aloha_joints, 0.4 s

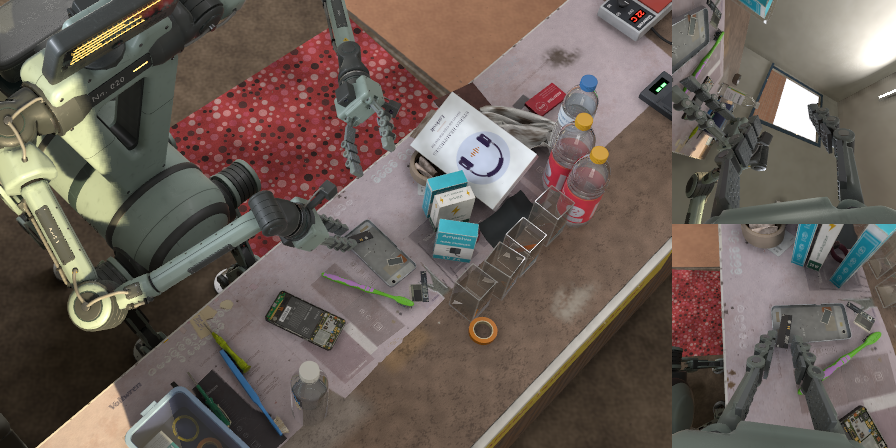R joints 70 16 -60 95 -108 77 -2, 577 131 41, 19 58 -80, 95 -32 -1, 24. L joints -17 74 14 131 -19 1 47, 551 226 188, 80 -59 12, 33 59 74, 71. Torso joints 216. Camera 1189 -553 1666, -34 37 -86, 71 71 2
[-0.301, 1.297, 0.244, 2.287, -0.328, 0.010, 0.824, 0.61, 1.214, 0.283, -1.056, 1.651, -1.879, 1.335, -0.029, 0.20, 0.216]

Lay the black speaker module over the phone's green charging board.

[-0.301, 1.297, 0.243, 2.286, -0.328, 0.011, 0.824, 0.61, 1.199, 0.290, -1.064, 1.657, -1.890, 1.322, -0.033, 0.20, 0.216]
